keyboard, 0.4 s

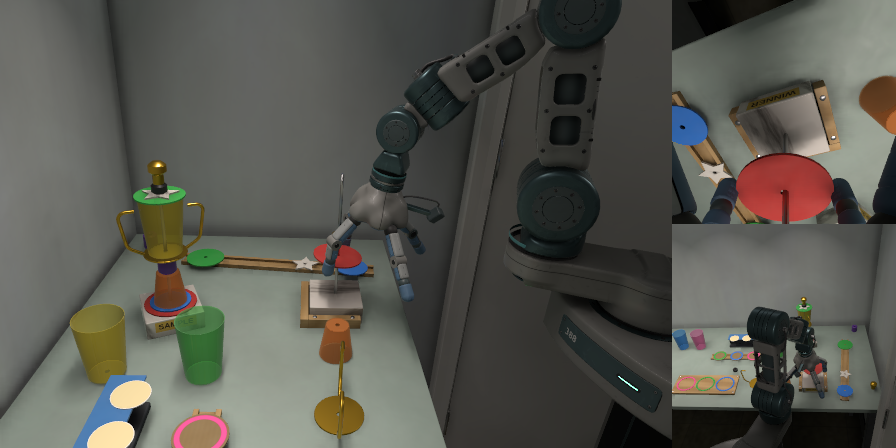R 77 440 799, -15 99 5, -87 -10 -48, 160, tips 0 -126 136, 130 0 132, 0 76 159, -76 0 159. Base. Camera 553, 2 41 91, 100 -5 0

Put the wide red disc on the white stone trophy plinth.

> f53 ring 1 0 0
